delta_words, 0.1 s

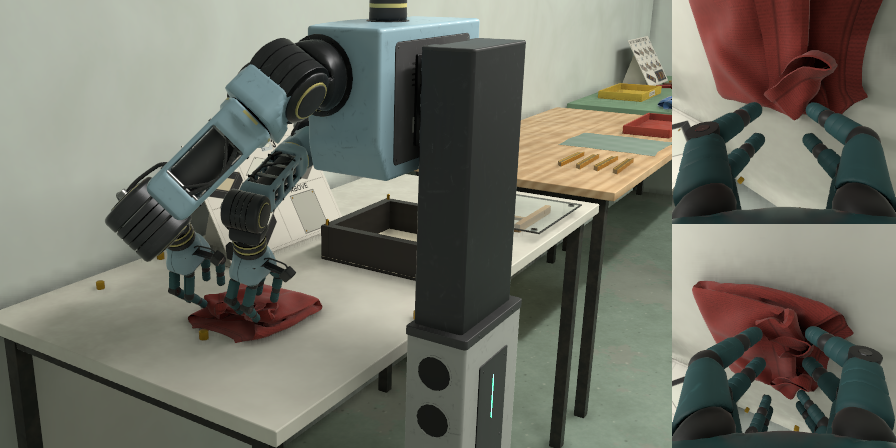R -147 589 1413, 2 92 40, -53 35 -77, 42, tips 18 -29 131, 19 29 131, -19 28 131, -19 -28 131. L -258 591 1489, 21 88 43, -50 47 -73, 42, tips 19 29 131, 19 -29 131, -19 -29 131, -19 29 131. Base. Camera 1446, 0 30 96, 100 0 0

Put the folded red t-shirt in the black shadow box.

R left 2 up 5 near 3 close 1t500500500i500500500m500501500r500499500 L left 2 up 4 near 3 open 1t500501500i500500500m500501500r500500500 B500500500
